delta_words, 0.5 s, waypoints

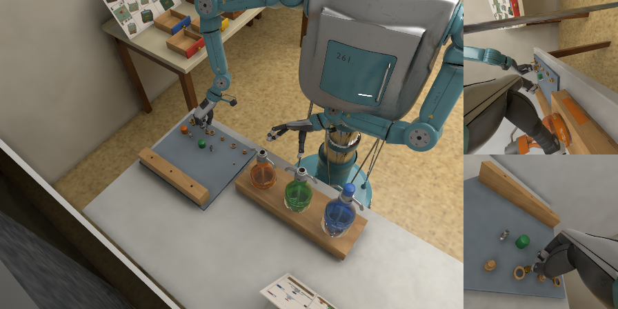R -212 1097 925, -5 100 -2, -88 -5 -47, 0, tips 15 38 125, 16 54 126, 6 44 69. L 103 1043 752, -54 57 -62, 76 0 -66, 96, tips 16 19 119, 21 -113 121, 4 -113 122. Base. Camera 1896, -7 82 57, 100 9 0

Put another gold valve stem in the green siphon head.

R right 7 up 55 near 19 ccw 2t501508498i501493498m500500498 L right 0t500500500i500497498m500500500 B500500500
